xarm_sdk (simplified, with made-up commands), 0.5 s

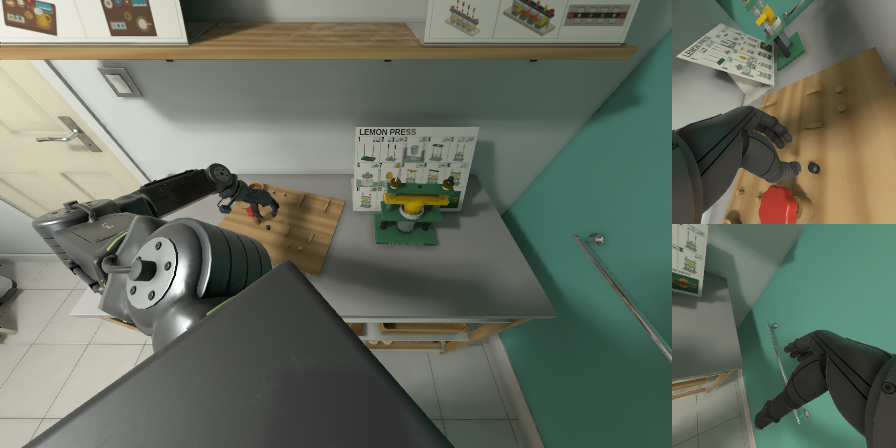R 520 -228 406, 0 0 -100, 100 0 0, 81, tips 13 -10 103, 18 89 104, 3 90 105, -11 90 102, -24 88 86. L 257 581 80, 1 -1 -100, -92 39 -1, 27, tips 13 -19 105, 20 -59 106, 5 -59 105, -9 -33 56, -18 -33 50. Base. Head 48 52. Camera 102 57 664, 41 46 -79, 74 -67 0
right.set_servo_cartesian([519.7, -228.4, 406.1, -179.9, 0.0, 90.0])
right.set_gripper_position(850)
right.move_thumb(12.5, -10.4, 103.3)
right.move_index(17.8, 89.0, 104.3)
right.move_middle(3.3, 89.6, 105.3)
right.move_ring(-10.6, 89.9, 102.2)
right.move_little(-23.7, 87.8, 85.8)
left.set_servo_cartesian([257.1, 580.8, 79.6, -179.6, -0.2, -113.1])
left.set_gripper_position(285)
left.move_thumb(12.6, -19.2, 104.7)
left.move_index(19.9, -58.9, 105.5)
left.move_middle(4.7, -58.7, 104.8)
left.move_ring(-8.5, -33.5, 55.9)
left.move_little(-18.1, -33.3, 49.8)
base.move(0.0, 0.0, 0.0)
head.move(48.0, 52.0)

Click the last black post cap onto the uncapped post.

right.set_servo_cartesian([520.2, -228.4, 405.8, -179.9, 0.0, 90.0])
left.set_servo_cartesian([245.0, 587.0, 55.5, -180.2, 0.0, -113.9])
left.set_gripper_position(286)
left.move_thumb(13.0, -19.5, 103.8)
left.move_index(20.0, -58.8, 105.5)
left.move_middle(4.9, -58.2, 105.2)
left.move_ring(-8.6, -33.9, 55.6)
left.move_little(-17.7, -33.4, 49.5)
